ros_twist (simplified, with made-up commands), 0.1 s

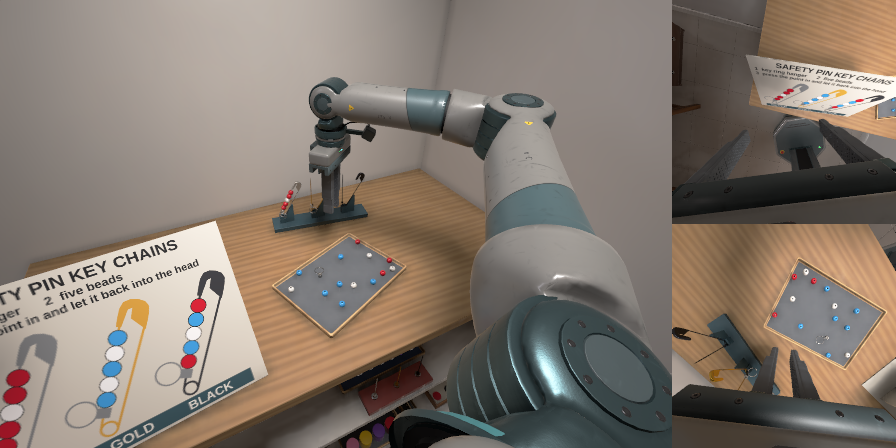R 570 -551 960, 0 0 -100, -33 95 0, 22. L 514 94 1172, 0 0 -100, 0 -100 0, 128. Base. Head -48 37. Camera 114 -66 1402, 54 -59 -60, -74 -67 0

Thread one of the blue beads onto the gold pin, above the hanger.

right_twist: {linear: {x: -0.093, y: 0.043, z: -0.090}, angular: {x: 0.01, y: 0.00, z: 0.79}}
right_gripper: {position: 0.022}
left_twist: {linear: {x: 0.000, y: 0.000, z: 0.000}, angular: {x: 0.00, y: 0.00, z: 0.00}}
left_gripper: {position: 0.128}
cmd_vel: {linear: {x: 0.000, y: 0.000}, angular: {z: 0.00}}
head: {pan: 0.00, tilt: 0.00}
